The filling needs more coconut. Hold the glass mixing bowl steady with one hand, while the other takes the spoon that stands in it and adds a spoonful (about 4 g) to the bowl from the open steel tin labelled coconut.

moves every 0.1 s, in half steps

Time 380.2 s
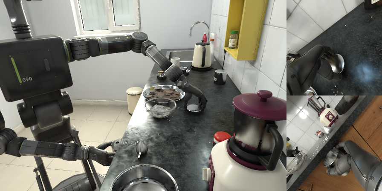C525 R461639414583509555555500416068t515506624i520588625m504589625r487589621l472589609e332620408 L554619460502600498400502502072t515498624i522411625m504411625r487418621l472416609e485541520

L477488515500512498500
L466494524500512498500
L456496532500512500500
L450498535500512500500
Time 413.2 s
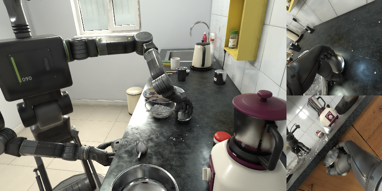C525 R461639414583509555555500416068t515506625i521588625m504589625r488590622l472589609e332619408 L536619440503600501418503442072t515498624i522411625m504411625r487418621l472416609e492539495

L494506530500484500500
L493512506
L491508488502510500500
L487502478500522500500
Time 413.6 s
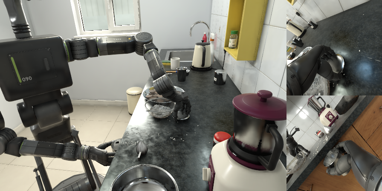C525 R461639414583509555555500416068t515506625i521588625m504589625r488590622l472589609e332619408 L535621445502600501423503437072t515498624i522411625m504411625r487418621l472416609e492540496

L478498464500530500500
L469496452500534500500
L463496443500534500500e502492483
L463498443500530500500e503490475
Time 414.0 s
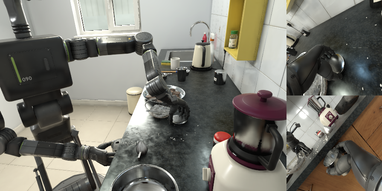C525 R461639414583509555555500416068t515506625i521588625m504589625r488590622l472589609e332619408 L530621437502600501412502453072t515498624i522411625m504411625r487418621l472416609e492539494

L463498443500526500500e502496471
L463496445500520500500
L470498455500516500500
L479496468500512500500
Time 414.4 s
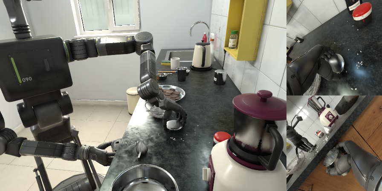C525 R461639414583509555555500416068t515506625i521588625m504589625r488590622l472589609e332620408 L523621424503600501404503471072t515498624i522411625m504411625r487418621l472416609e492538488

L492490481500512500500
L506482489500512500500
L528484486498512500500
L548492477498512502500
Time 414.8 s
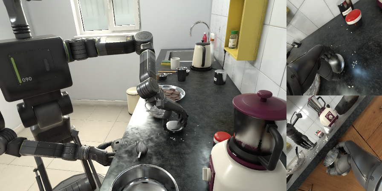C525 R461639414583509555555500416068t515506625i521588625m504589625r488590622l472589609e332620408 L524619421502600500402502479072t515498624i522411625m504411625r487418621l472416609e492538487

L565498469499512504500
L574498463498512502500
L570496466498512502500
L558496473498510502500
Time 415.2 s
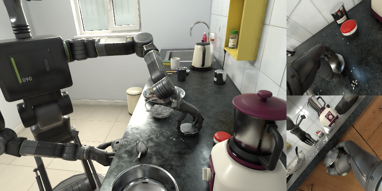C525 R461639414583509555555500416068t515506625i521588625m504589625r488590622l472589609e332620408 L537619415500600499401500487072t515498624i522411625m504411625r487418621l472416609e492539481

L533496484498506500500
hold
L498496500
hold
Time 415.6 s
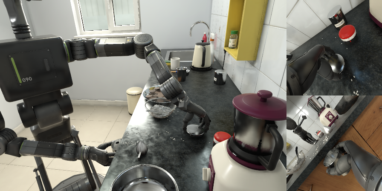C525 R461639413583509555555500416068t515506625i521588625m504589625r488590622l472589609e332620408 L543619412498600499400498491072t515498624i522411625m504411625r487418621l472416609e492540479

hold
hold
hold
L494504499502504500500
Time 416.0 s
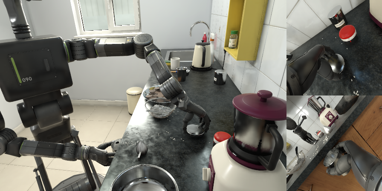C525 R461639413583509555555500416068t515506625i521588625m504589625r488590622l472589609e332620408 L543619412499600499400499491072t515498624i522411625m504411625r487418621l472416609e492540479

L489508498502508502500
L475508497500510502500
L460500494500508500500
L437496491500508498500
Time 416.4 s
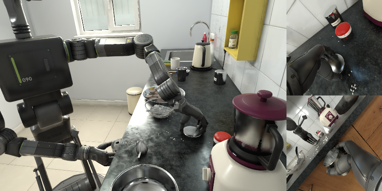C525 R461639413583509555555500416068t515506625i521588625m504589625r488590622l472589609e332620408 L539621411498600500400498496072t515498624i522411625m504411625r487418621l472416609e492540480

L417496485500508500500e501488504
L409498485500510500500
L406496484500510500500
Rt502522499i499488500 L409498485500510500500
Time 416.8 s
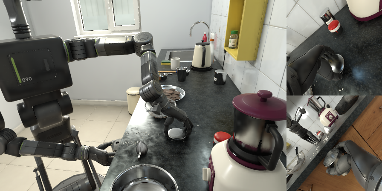C525 R461639413583509555555500416068t515506625i521588625m504589625r488590622l472589609e332620408 L521620408499600500400499503072t515498624i522411625m504411625r487418621l472416609e492538481

L413498484498510502500
L430498487
L449496493500504500500
L477492499
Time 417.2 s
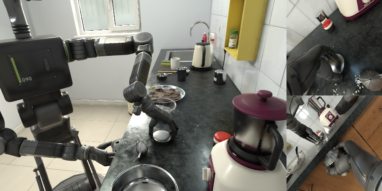C525 R461639414583509555555500416068t516506625i521588625m504589625r488590622l472589609e332620408 L508620406498600499400498508072t515498624i522411625m504411625r487418621l472416609e492538479

L501488506
L524488515
L542492525
L559496534
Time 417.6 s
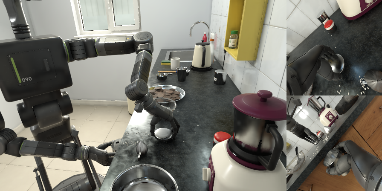C525 R461639414583509555555500416068t516506625i521588625m504589625r488590622l472589609e332620408 L511619408499600499400499509072t515498624i522411625m504411625r487418621l472416609e492537483

L566498539
L562498538
L550498530
L526502517e501496512
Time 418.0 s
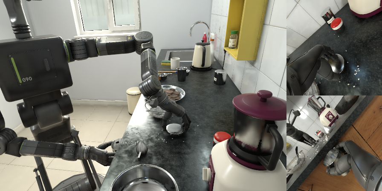C525 R461639414583509555555500416068t516506625i521588625m504589625r488590622l472589609e332620408 L523619415498600499400498509072t515498624i522411625m504411625r487418621l472416609e492538491

Rt500522498 L501508504
L476506495
L461502490
L439498485
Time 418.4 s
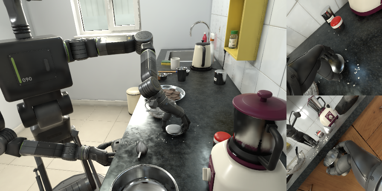C525 R461639413583509555555500416068t516506625i521588625m504589625r488590622l472589609e332620408 L521620416499600499400499509072t515498624i522411625m504411625r487418621l472416609e492538490

L422498482
L414498480
L414498480
L414498480
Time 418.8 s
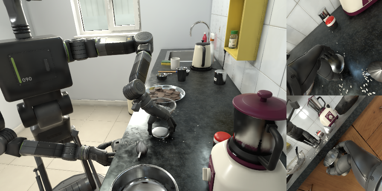C525 R461639414583509555555500416068t516506625i521588625m504589625r488590622l472589609e332620408 L505620412499600499400499509072t515498624i522411625m504411625r487418621l472416609e492538485

L416496480e499496459
L433498484
L452496488
L472490492
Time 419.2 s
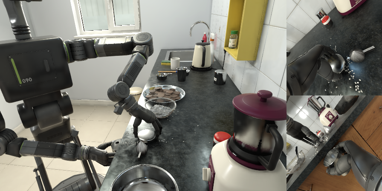C525 R461639414583509555555500416068t516506625i521588625m504589625r488590622l472589609e332621409 L491620408499600499400499508072t515498624i522411625m504411625r487418621l472416609e492538478

L476486495500498502500
L464490496500494500500
L445494492501492496500
L438498477503490493500
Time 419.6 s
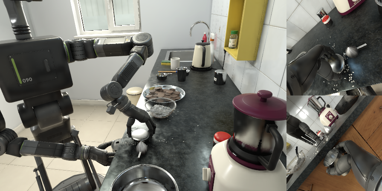C525 R461639414583509555555500416068t516506625i521588625m504589625r488590622l472589609e332621409 L483619407500600499400500505072t515498624i522411625m504411625r487418621l472416609e491538472

L445498465501490496500
L465498473
hold
L498498500500498500500
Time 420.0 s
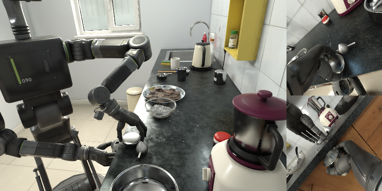C525 R461639413583509555555500416068t516506625i521588625m504589625r488590622l472589609e332621409 L476619402502600500400502500072t515498624i522411625m504411625r487418621l472416609e489539463

Rt499521498i500488500
hold
hold
hold
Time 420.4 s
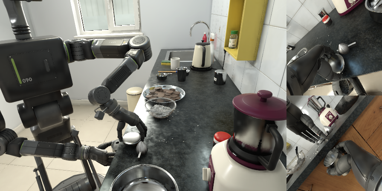C525 R461639414583509555555500416068t514506624i521588625m504589625r488590622l472589609e332621409 L476619402502600500400502500072t515498624i522411625m504411625r487418621l472416609e489540462

L503500493
L508502488
L507502486
L505500487
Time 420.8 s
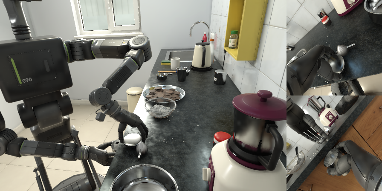C525 R461639414583509555555500416068t514506624i521588625m504589625r488590622l472589609e332621409 L477619400502600500400502500072t515498624i522411625m504411625r487418621l472416609e489540461

Rt502522499 L506498489
L506496489
L506496489
L505496487
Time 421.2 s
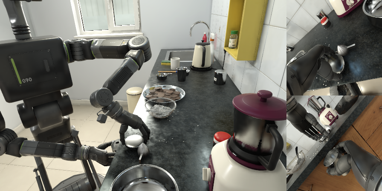C525 R461639414583509555555500416068t515506624i521588625m504589625r488590622l472589609e332621409 L479619398502600500400502500072t515498624i522411625m504411625r487418621l472416609e488540460

L506498489
L504498491
L503498493
hold
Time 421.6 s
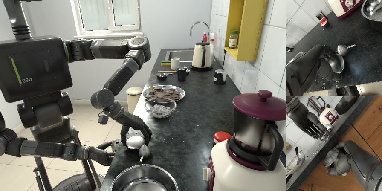C525 R461639414583509555555500416068t515506624i521588625m504589625r488590622l472589609e332621409 L480619396502600500400502500072t515498624i522411625m504411625r487418621l472416609e488540459

L502496508
L502494520500502498500
L511494530500506498500
L517494533500510500500
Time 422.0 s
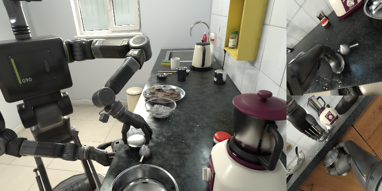C525 R461639413583509555555500416068t515506624i521588625m504589625r488590622l472589609e332621409 L482619399502600500400502502072t515498624i522411625m504411625r487418621l472416609e489539463

L513496522500508500500
L504498507500504500500
hold
hold
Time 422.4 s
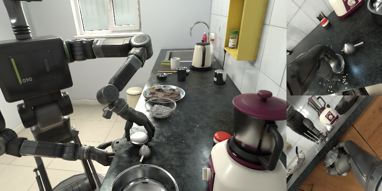C525 R461639414583509555555500416068t515506624i521588625m504589625r488590622l472589609e332621409 L484619402502600500400502506072t515498624i522411625m504411625r487418621l472416609e490539467

hold
hold
hold
hold
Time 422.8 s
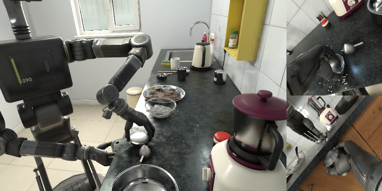C525 R461639414583509555555500416068t515506624i521588625m504589625r488590622l472589609e332621409 L484619402502600500400502505072t515498624i522411625m504411625r487418621l472416609e490539467

hold
hold
hold
hold
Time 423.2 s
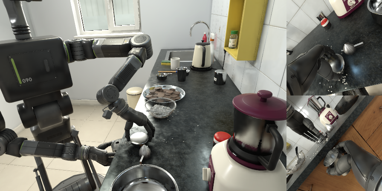C525 R461639414583509555555500416068t515506624i521588625m504589625r488590622l472589609e332621409 L484619402502600500400502505072t515498624i522411625m504411625r487418621l472416609e490539467

R497498497 L500498498500504502500
R496498491 L503496495500508502500
R496498482 L506496490500510502500
R495498477 L506498489500510502500
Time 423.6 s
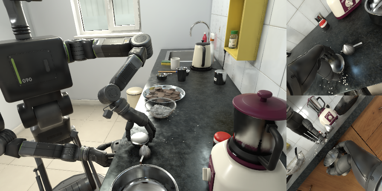C525 R461639412583509555555500416068t515506624i521588625m504589625r488590622l472589609e331620407 L485619401501600500401501510072t515498624i522411625m504411625r487418621l472416609e491538468

R492498473 L504498489500510502500
R492498471 L502498491500508502500
R492496475 L497504495500506502500
R495496477 L492508500500504500500
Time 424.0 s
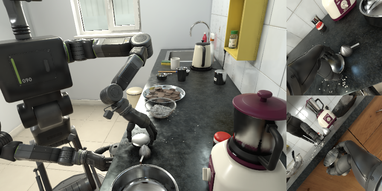C525 R460639407583509555555500416068t515506624i521588625m504589625r488590622l472589609e331619402 L486619399499600500401499515072t515498624i522411625m504411625r487418621l472416609e491538469

R496498480 L486508503
R495498487 L478502503
L466498503500502500500
L454498504
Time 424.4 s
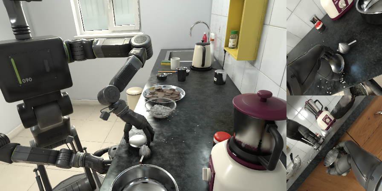C525 R459639403583509555555500416068t515506624i521588625m504589625r488590622l472589609e330619399 L482620400499600500401499517072t515498624i522411625m504411625r487418621l472416609e490539467

R498498500 L448498505500504500500
L446498506500506500500
L448498505e493498477
L448498505500504500500
